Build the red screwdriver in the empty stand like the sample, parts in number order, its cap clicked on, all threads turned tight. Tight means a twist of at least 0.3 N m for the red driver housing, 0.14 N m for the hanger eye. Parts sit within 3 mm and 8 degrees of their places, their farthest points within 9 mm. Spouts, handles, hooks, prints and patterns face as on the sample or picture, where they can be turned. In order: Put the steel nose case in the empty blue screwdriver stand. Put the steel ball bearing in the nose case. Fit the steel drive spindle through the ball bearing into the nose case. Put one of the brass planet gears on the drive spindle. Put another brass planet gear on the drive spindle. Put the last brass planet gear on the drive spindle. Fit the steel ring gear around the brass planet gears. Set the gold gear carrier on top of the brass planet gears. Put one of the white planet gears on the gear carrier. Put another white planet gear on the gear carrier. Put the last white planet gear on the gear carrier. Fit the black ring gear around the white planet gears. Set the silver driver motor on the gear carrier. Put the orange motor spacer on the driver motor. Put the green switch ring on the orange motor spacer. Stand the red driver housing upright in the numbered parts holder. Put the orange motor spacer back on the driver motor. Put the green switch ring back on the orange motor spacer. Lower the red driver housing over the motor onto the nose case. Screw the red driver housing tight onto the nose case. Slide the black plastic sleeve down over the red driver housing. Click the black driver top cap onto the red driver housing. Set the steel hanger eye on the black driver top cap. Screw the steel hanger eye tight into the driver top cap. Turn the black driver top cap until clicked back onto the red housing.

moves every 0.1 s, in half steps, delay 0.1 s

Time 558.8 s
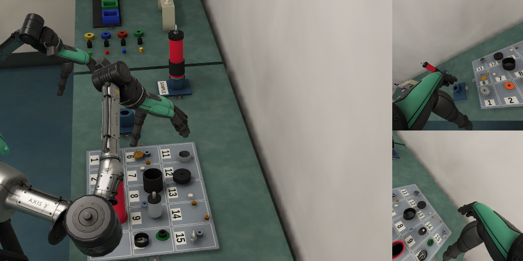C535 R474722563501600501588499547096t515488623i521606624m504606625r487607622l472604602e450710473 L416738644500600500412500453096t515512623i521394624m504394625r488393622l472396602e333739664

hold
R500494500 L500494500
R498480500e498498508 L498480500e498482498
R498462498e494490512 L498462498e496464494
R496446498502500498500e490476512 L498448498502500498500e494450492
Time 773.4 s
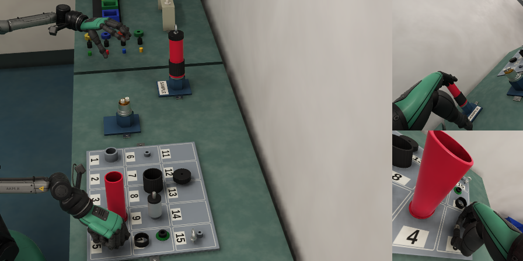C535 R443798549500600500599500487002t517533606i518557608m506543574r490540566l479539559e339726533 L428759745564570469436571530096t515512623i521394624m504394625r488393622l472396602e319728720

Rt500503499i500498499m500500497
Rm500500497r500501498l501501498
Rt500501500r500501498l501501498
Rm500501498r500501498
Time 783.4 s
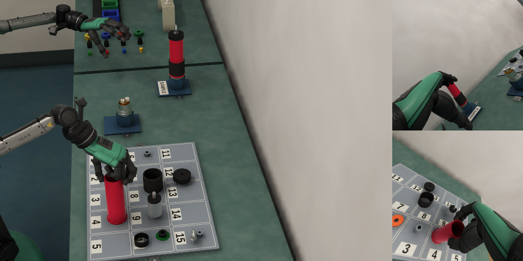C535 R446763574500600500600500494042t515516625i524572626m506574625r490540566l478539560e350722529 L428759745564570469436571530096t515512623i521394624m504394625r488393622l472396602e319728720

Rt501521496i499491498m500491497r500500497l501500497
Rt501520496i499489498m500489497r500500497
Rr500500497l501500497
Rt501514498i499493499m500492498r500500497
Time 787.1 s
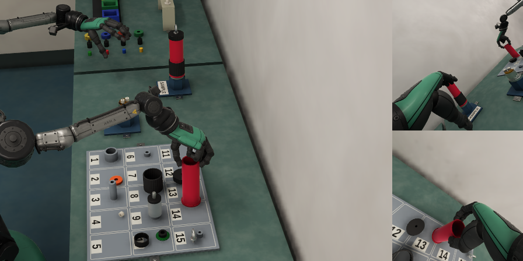C535 R494763591500600500600500510039t515518624i524571625m506573625r490543556l478541551e394718549 L428759745564570469436571530096t515512623i521394624m504394625r488393622l472396602e319728720

Rt501516497i499493498m500493498
Rt500505500i500498500m500497500
Rt500499500i500501500m500501500
R500502500t500499500i500501500m500501500
Rt500499500i500502500m500502500
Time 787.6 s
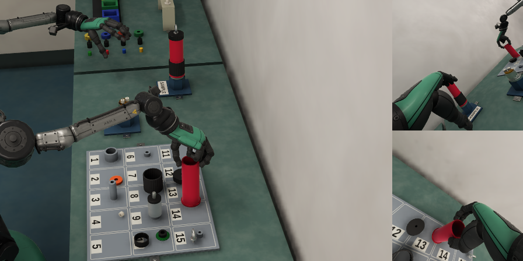C535 R494763591500600500600500510042t515516624i524572625m506574625r490543556l478541551e394718549 L428759745564570469436571530096t515512623i521394624m504394625r488393622l472396602e319728720

Rt500498500i500503500m500502500
Rt500495500i500507500m500506500r500499501l500499501
Rt500494500i500509500m500507500r500500503
Rt500497500r500499504l500499504
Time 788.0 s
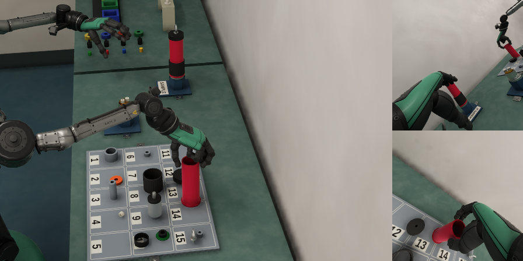C535 R494764591500600500600500510051t515512624i524578625m507579625r490542557l478541551e394718549 L428759745564571469436571530096t515512623i521394624m504394625r488393622l472396602e319728720

Rr500497505
Rr500497504l501499506
Rr500498504
Rr500500502l501499504
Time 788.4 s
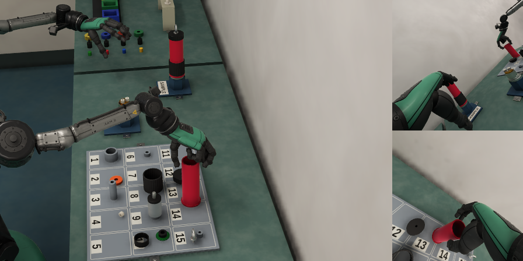C535 R494764591500600500600500510057t515510624i524582625m507583625r490540563l478539557e394718549 L428759745564571469436571530096t515512623i521394624m504394625r488393622l472396602e319728720

Rr500500502
hold
R500496500r500501501
R500480500r500501501
R500462500
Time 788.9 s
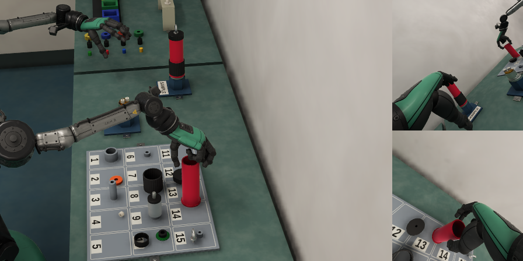C535 R494763591500600500600500510057t515510624i524582625m507583625r490540565l479539560e394718549 L428759745564571469436571530096t515512623i521394624m504394625r488393622l472396602e319728720

R500454500
R500460500
R500476500
hold
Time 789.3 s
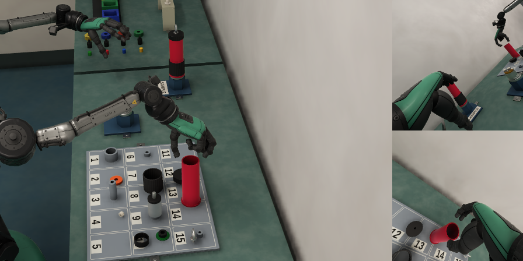C535 R494755591500600500600500510057t515510624i524583625m507583625r490540566l479539560e395716548 L428759745564570469436571530096t515512623i521394624m504394625r488393622l472396602e319728720

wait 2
Ri499501500m500499500
Rt500495501i498507502m499490497
Rt500487501i495515501m498471480
Rt500481499i494519498m499465462
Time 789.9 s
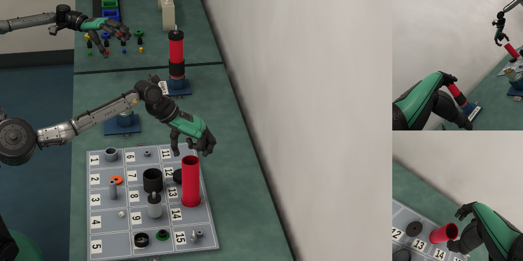C535 R494755591500600500600500510058t515509625i523585626m506579624r490540566l479539560e395716548 L428759745564571469436571530096t515512623i521394624m504394625r488393622l472396602e319728720

Rt500484498i494514497m501476460
hold
Rt500496499m501497490
Rm500499494
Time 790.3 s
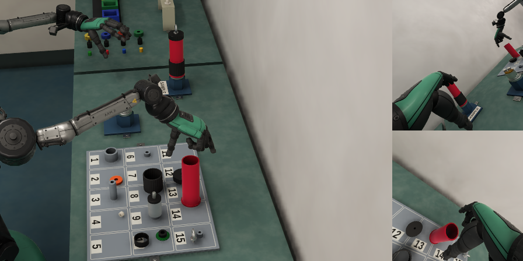C535 R494755591500600500600500510070t515489623i516605624m506544581r490540566l479539560e395716548 L428759745564571469436571530096t515512623i521394624m504394625r488393622l472396602e319728720

hold
R492494498500502500500t500510501i499495501m500501497
R482486495502508498500t500511501i499490501
R464484487504516496500t500511501i500488501
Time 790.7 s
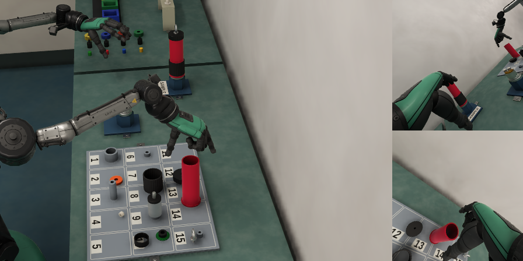C535 R494754591500600500600500509068t515491624i515604624m506543575r490540566l479539560e395716548 L428759745564571469436571530096t515512623i521394624m504394625r488393622l472396602e319728720

R443494480508526496500t500509498i500487494
R429508477510532496500t500511492i500487488
R423516473510534496500t501513484i501487484
R423520473510534496500t501509485i502490489
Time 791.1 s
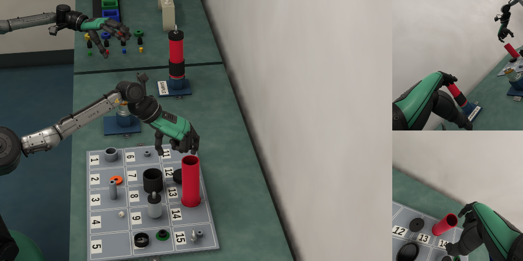C535 R484753588504600505600497493043t515506622i515584619m506544574r490540566l479539560e386718540 L428759745564570469436571530096t515512623i521394624m504394625r488393622l472396602e319728720

R423522473512534498500t501509490i502490494
R423526475512534500500t501511496i501491499
R423532473512534500500t500508499i500495500e421524487
R425544473512534500500t500502500i500496500e418524493
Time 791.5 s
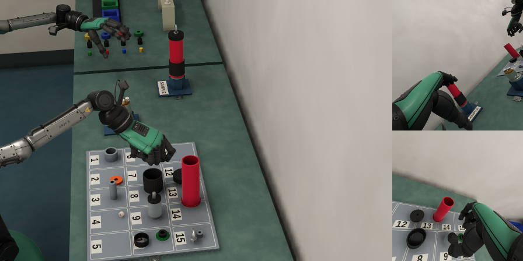C535 R468758582508599512595496469022t517520607i517571608m506544574r490540566l479539560e371723535 L428759745564570469436571530096t515512623i521394624m504394625r488393622l472396602e319728720

R427558475512532500500e416526503
R437572478510528500500t500500499i500498500e420526511
R451584484508522500500t500503500e435522516
R466592487506516500500t501504500e453520518
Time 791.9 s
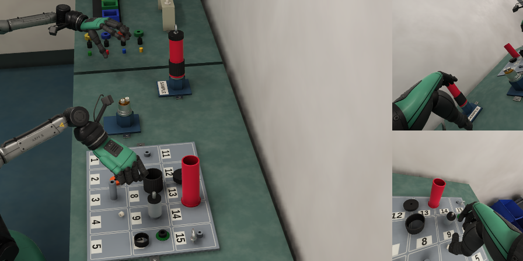C535 R454769577513598518586498448018t517523606i517567608m506544574r490540566l479539560e354728535 L428759745564570469436571530096t515512623i521394624m504394625r488393622l472396602e319728720

R478596491504510500500t501500500i500499500e467518521
R488584494t500503499i501495498m500500499r500500499l500500499e481516519
R494560498500502500500t499500500i500499500m500499500r499500500l500501500e493510516
R496536500t500504499i501497499m500500499r500500499l500500499
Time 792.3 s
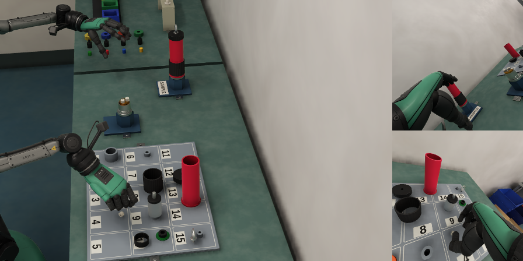C535 R449787576514597520581500442014t517526606i518565607m506544574r490540566l479539560e347731538 L428759745564571469436571530096t515512623i521394624m504394625r488393622l472396602e319728720

R500514500t500501501i499502501m500500501r500500501l500500501
hold
Rt500499500
Ri500501500
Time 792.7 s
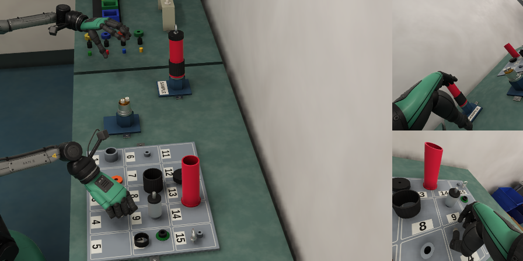C535 R448792576514597519581500441012t517528607i517566608m506543574r490540566l479539560e346732540 L428759745564570469436571530096t515512623i521394624m504394625r488393622l472396602e319728720

Rl500500499
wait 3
R498514500
R498528498500498500500
R498532498
R500522498
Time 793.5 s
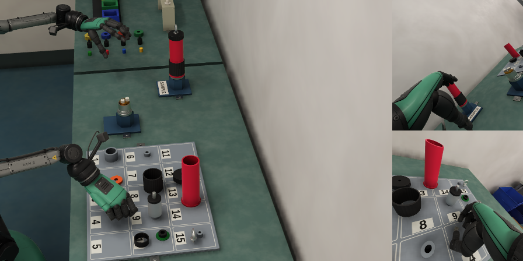C535 R448795576514597519581500442012t517528606i517566608m506543574r490540566l478539559e346733540 L428759745564570469436571530096t515512623i521394624m504394625r488393622l472396602e319728720

R500512500
hold
hold
hold
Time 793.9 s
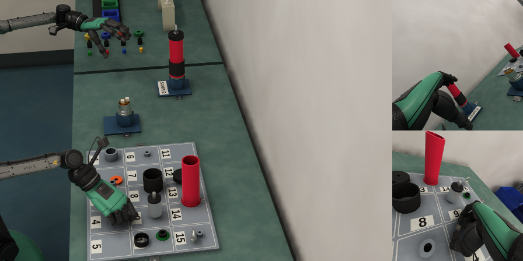C535 R448798575514597519581500442012t517528606i517566608m506543574r490540566l478539559e346733541 L428759745564571469436571530096t515512623i521394624m504394625r488393622l472396602e319728720

hold
hold
hold
R498500500
R498502500
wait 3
Rt500504500i500495500
hold
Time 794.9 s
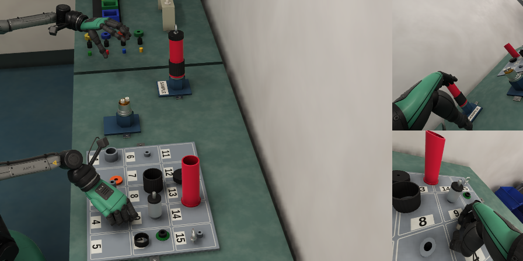C535 R448798575514597520581500442012t517528606i517566608m506543574r490540566l478539559e346733541 L428759745564571469436571530096t515512623i521394624m504394625r488393622l472396602e319728720

Ri501495500
Rt501502500i501495500
Rt501502500i501495500
Rt500502500i500495500
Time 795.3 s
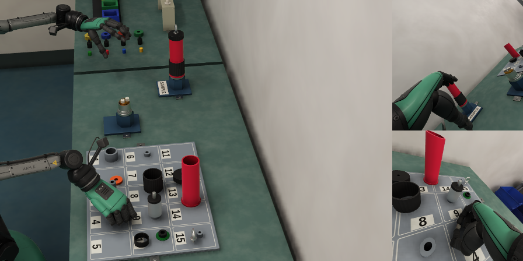C535 R448798575514597519581500442004t518532606i519559608m506543574r490540566l478539559e346733541 L428759745564570469436571530096t515512623i521394624m504394625r488393622l472396602e319728720

Rt500503500i500495500
Rt500499500i500499499
Rt500502499i500498498m500500498r500500498l501500499
Rm500500497r500500497l501500497
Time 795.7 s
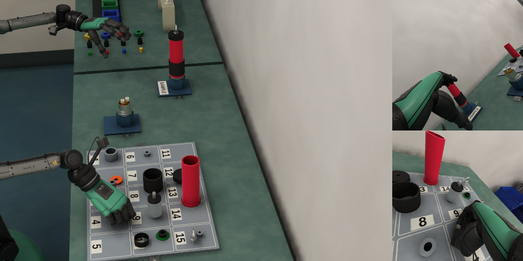C535 R448798575514597519581500442003t518532606i518557608m506543574r490540566l478539559e346733541 L428759745564570469436571530096t515512623i521394624m504394625r488393622l472396602e319728720

Rt500503499i500497499m500500497r500500497
Rm500500497r500500497l500500497
Rm500500497r500500497
Rt500502499m500500497l500501498
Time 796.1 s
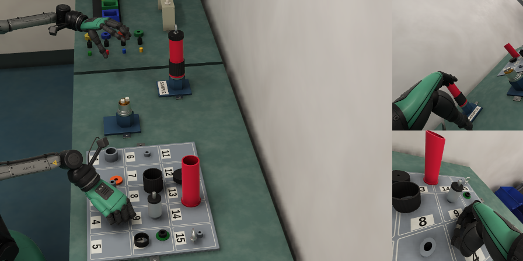C535 R448798575514597519581500442001t518534606i519556608m506544570r490540562l479539556e346733541 L428759745564570469436571530096t515512623i521394624m504394625r488393622l472396602e319728720

Rm500500497r500501498
R500494500
R498484502
R500470502
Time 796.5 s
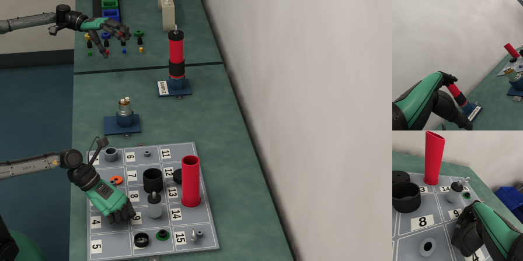C535 R448798575514597519581500442001t518534606i518557608m506544567r490541560l479540554e346733541 L428759745564571469436571530096t515512623i521394624m504394625r488393622l472396602e319728720

R500458502
R502442510496496500500t500503499i501496498m500501499r499501499l500501499e509488484
R507422524488488498500e521488481
R511422538478482497500e536492489
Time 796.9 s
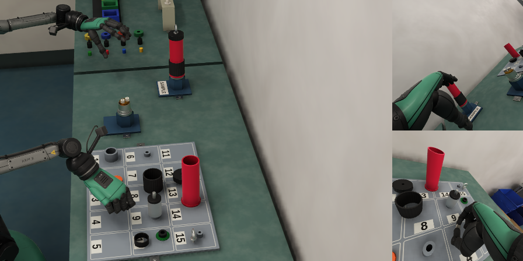C535 R448788577514597518582498443001t517534606i519556608m506544566r490541559l478541554e346732539 L428759745564570469436571530096t515512623i521394624m504394625r488393622l472396602e319728720

R514442550472478495500e546498498
R514466556470476495500
R516484555470474497500
R516494553468474499500
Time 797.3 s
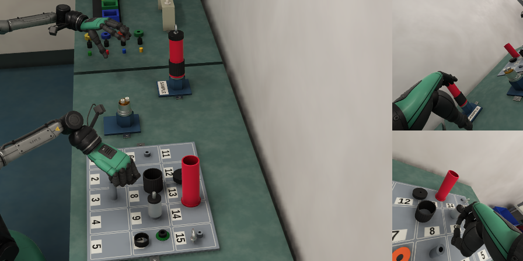C535 R451777586516599501590486459001t517534606i519556608m506545566r490542559l478541553e355731539 L428759745564571469436571530096t515512623i521394624m504394625r488393622l472396602e319728720

R516498553468474499500
R514498556470474501500
R514498556470474501500
R514498556468476503500
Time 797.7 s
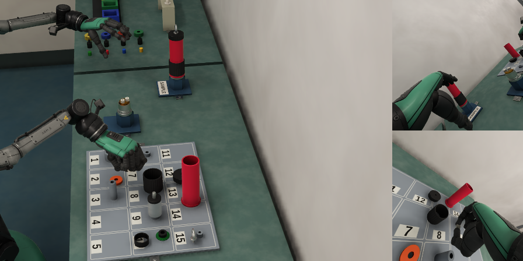C535 R454776597517597482596479480001t517534606i519556608m506545566r490542559l478541553e365733544 L428759745564571469436571530096t515512623i521394624m504394625r488393622l472396602e319728720

R514498556468476505500
R514498556468476507500
R516500555468476507500
R516502555470476507500
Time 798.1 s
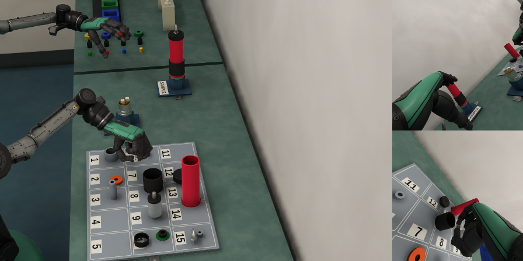C535 R457776608518591463598481501001t517534606i519556608m506545566r490542559l478541553e374734553 L428759745564571469436571530096t515512623i521394624m504394625r488393622l472396602e319728720

R514502556470476509500
R514512554468478511500
R514524552468480511500
R514546548472482511500
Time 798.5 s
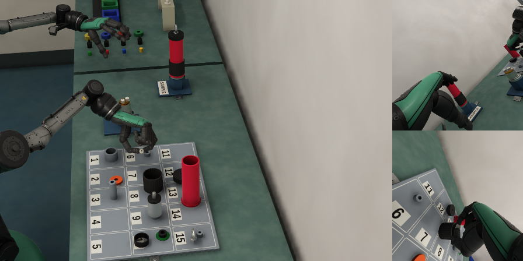C535 R461777618519582446597490520001t517534606i519556608m506545566r490542559l478541553e382735564 L428759745564571469436571530096t515512623i521394624m504394625r488393622l472396602e319728720

R511572540478486509500
R507580526486490507500
R502566512494494502500
R498542502
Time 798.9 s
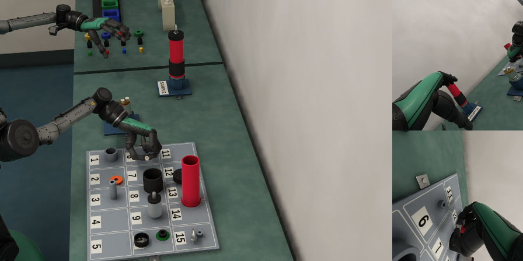C535 R463791625520574436595500530001t517534606i519556608m506545566r490542559l478541553e385736576 L428759745564571469436571530096t515512623i521394624m504394625r488393622l472396602e319728720

hold
hold
R500500500
hold
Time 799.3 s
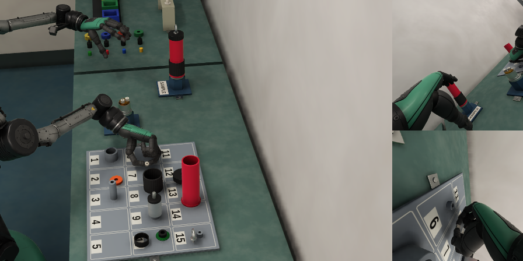C535 R463794625521574436595500530001t517534606i519556608m506545566r490542559l478541553e385736578 L428759745564571469436571530096t515512623i521394624m504394625r488393622l472396602e319728720

hold
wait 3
R500504500
R500508500
R500510500
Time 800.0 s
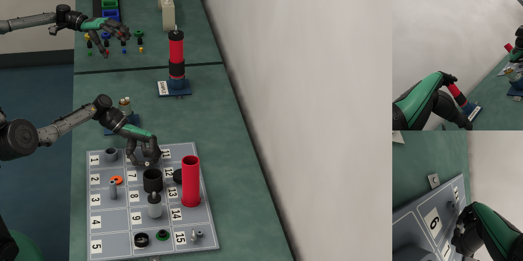C535 R463795625521574436595500530001t517534606i519556608m506545566r490542559l478541553e385737578 L428759745564570469436571530096t515512623i521394624m504394625r488393622l472396602e319728720

R500508500500500502500t501503498i500497499
hold
hold
Rt500502499i500498499
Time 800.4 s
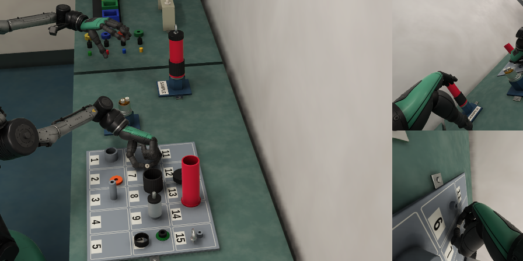C535 R463796625520575436595500530001t518535606i519556608m506544566r490542559l478541553e384737579 L428759745564570469436571530096t515512623i521394624m504394625r488393622l472396602e319728720

Rt500501500i500499500
Rt500499500i500501500
Rt500498500
Rt500498500i500502500
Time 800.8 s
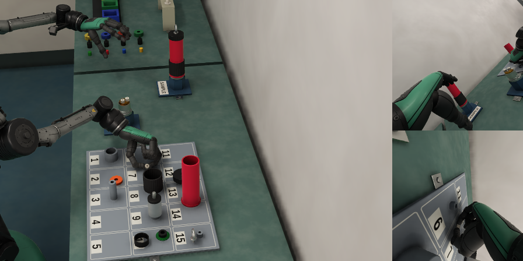C535 R463796625520575436595500530002t518534606i518557608m506544566r490542559l478541553e384737579 L428759745564570469436571530096t515512623i521394624m504394625r488393622l472396602e319728720

Rt500497500i500503500
Rt500494501i499508499m500500501r500500501l500500501
Rt499494500i498511499m500499505r500500502l501498503
R500500500t500498500i499508500m500500506r500501503l500499504
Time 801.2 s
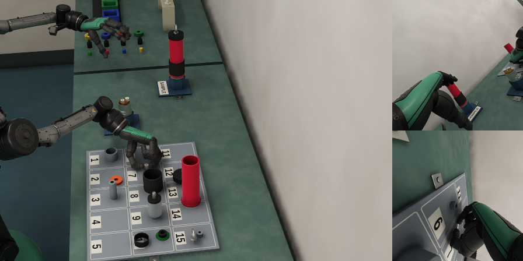C535 R463796625520575436595500530008t518530606i518561608m506544566r490542559l478541553e384737579 L428759745564570469436571530096t515512623i521394624m504394625r488393622l472396602e319728720

Ri500502501m500500505r500501503l500500503
Rt500501500m500500503r500500502l500500502
Rm500499502r500500502
Ri500499500l501500501
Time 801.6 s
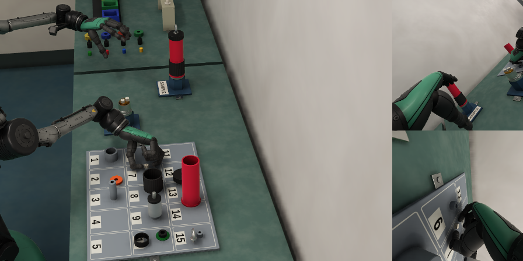C535 R463796625520575436595500530013t518528606i517567608m506543573r490542564l478540558e384737579 L428759745564570469436571530096t515512623i521394624m504394625r488393622l472396602e319728720

Rm500500501r500499501l501500501
Rr500499501
Ri500499499l500499501
Rr500499501
R500500500
Rr500499501
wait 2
R500494500502500500500t500499500
R500490500506500502500e505494486
R500492498512498506500
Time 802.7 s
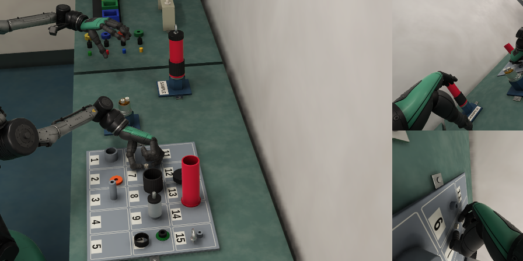C535 R463796625520575437595500530012t517527606i517566607m506543574r490540566l478539559e384737579 L428759745564571469436571530096t515512623i521394624m504394625r488393622l472396602e319728720

R500494500516498507500
R498496500516498507500
R500496500516498507500
R500496498516498507500
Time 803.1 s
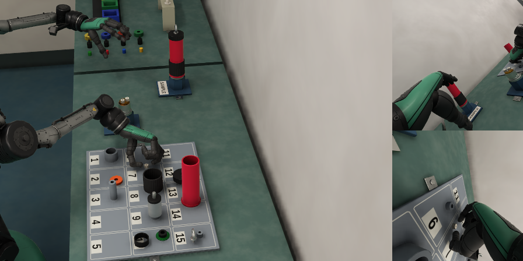C535 R462795626517581445595501531013t517527606i517566607m506543574r490540566l478539559e385736574 L428759745564570469436571530096t515512623i521394624m504394625r488393622l472396602e319728720

R500496498518498507500
R500496500518498507500
R500496500518498507500
R500496500516498505500
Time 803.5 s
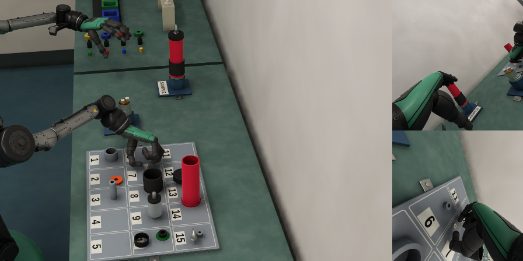C535 R462795626514588455594502533013t517527606i517566607m506543574r490540566l478539559e384735570 L428759745564570469436571530096t515512623i521394624m504394625r488393622l472396602e319728720

R500496498516498505500
R500496500516498507500
R500496500518498507500
R498498498518498507500
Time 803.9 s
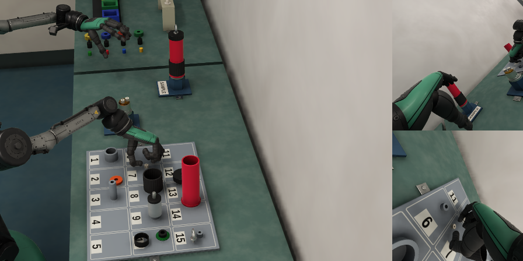C535 R462794626510594466594502535013t517527606i517566607m506543574r490540566l478539559e383735566 L428759745564570469436571530096t515512623i521394624m504394625r488393622l472396602e319728720

R500496498518498505500
R500496500516498505500
R500496500516496505500
R500498500518496507500
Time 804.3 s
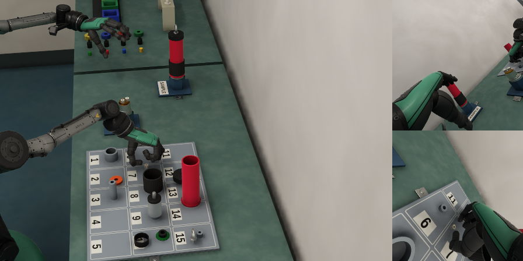C535 R462794627507597478593502537013t517527606i517566607m506543574r490540566l478539559e382734562 L428759745564570469436571530096t515512623i521394624m504394625r488393622l472396602e319728720

R500498498518498507500
R498498498518498505500
R500496500516498505500
R500496500514498505500
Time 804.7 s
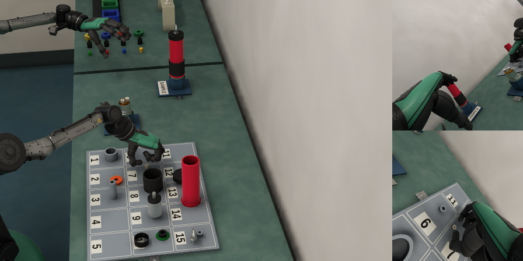C535 R462794627503600491592501539013t517527606i517566607m506543574r490540566l478539559e381733558 L428759745564570469436571530096t515512623i521394624m504394625r488393622l472396602e319728720

R500498500512498504500
R500500498508498502500
hold
R500498500
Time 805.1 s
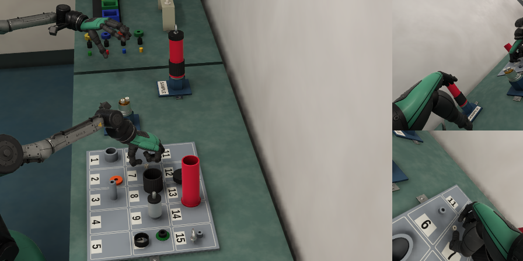C535 R462793627500600499591500540013t517527606i517566607m506543574r490540566l478539559e381733556 L428759745564571469436571530096t515512623i521394624m504394625r488393622l472396602e319728720

hold
hold
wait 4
R500510500
R500520500
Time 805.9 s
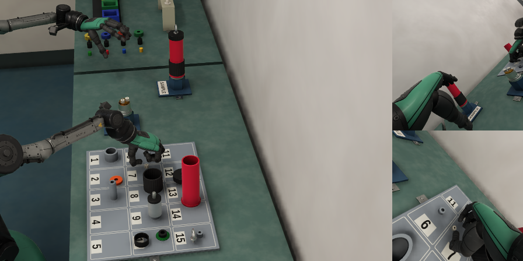C535 R462793627500600500591500540013t517527606i517566607m506543574r490540566l478539559e381732556 L428759745564571469436571530096t515512623i521394624m504394625r488393622l472396602e319728720

R500522500
R500518498
R500510500
hold
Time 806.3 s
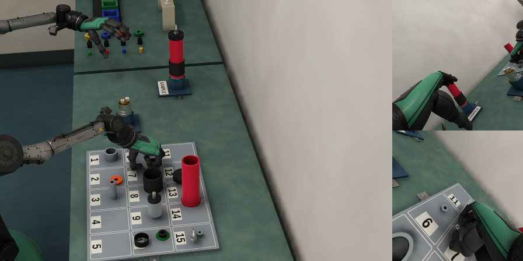C535 R462797627500600500591500540013t517527606i517566607m506543574r490540566l478539559e381733557 L428759745564571469436571530096t515512623i521394624m504394625r488393622l472396602e319728720

R500500500
hold
Rt500503500i500498500
Rt500505500i500496500
Ri500496501
Rt500503500i500496500
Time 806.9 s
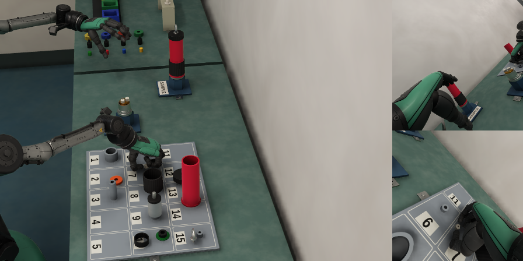C535 R462798627500600500591500540010t517529606i518564607m506543574r490540566l478539559e381733557 L428759745564571469436571530096t515512623i521394624m504394625r488393622l472396602e319728720

Rt500502500i501495500
Rt500502500i501495500
Rt500502500i500495500
Rt500503500i500495500
